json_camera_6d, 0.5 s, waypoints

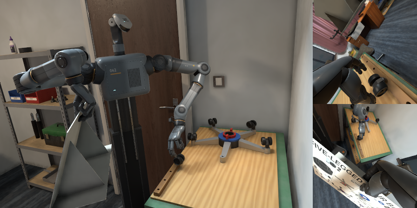R -302 50 876, -40 90 17, 90 35 26, 0, tips 17 40 123, 24 53 125, 6 53 124, -14 43 56. L 120 260 1235, 29 95 12, 61 -28 74, 72, tips 17 -2 123, 28 -91 125, 6 -91 125, -13 -40 66. Base. Camera 1545, -10 -96 -28
{"right": {"position": [-0.302, 0.050, 0.876], "rotation": [-0.168, -0.260, 0.951, 0.900, 0.353, 0.256], "gripper": 0.000, "thumb": [0.017, 0.040, 0.123], "index": [0.024, 0.053, 0.125], "middle": [0.006, 0.053, 0.124], "ring": [-0.014, 0.043, 0.056]}, "left": {"position": [0.120, 0.260, 1.235], "rotation": [-0.736, 0.148, 0.661, 0.610, -0.280, 0.741], "gripper": 0.072, "thumb": [0.017, -0.002, 0.123], "index": [0.028, -0.091, 0.125], "middle": [0.006, -0.091, 0.125], "ring": [-0.013, -0.040, 0.066]}, "base": [0.000, 0.000, 0.000]}

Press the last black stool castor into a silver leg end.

{"right": {"position": [-0.302, 0.049, 0.876], "rotation": [-0.168, -0.259, 0.951, 0.899, 0.355, 0.256], "gripper": 0.000, "thumb": [0.026, 0.079, 0.100], "index": [0.022, 0.027, 0.110], "middle": [0.006, 0.038, 0.115], "ring": [-0.014, 0.043, 0.056]}, "left": {"position": [0.128, 0.303, 1.254], "rotation": [-0.784, 0.172, 0.597, 0.542, -0.280, 0.792], "gripper": 0.072, "thumb": [0.017, -0.002, 0.123], "index": [0.028, -0.092, 0.125], "middle": [0.006, -0.092, 0.125], "ring": [-0.013, -0.040, 0.066]}, "base": [0.000, 0.000, 0.000]}
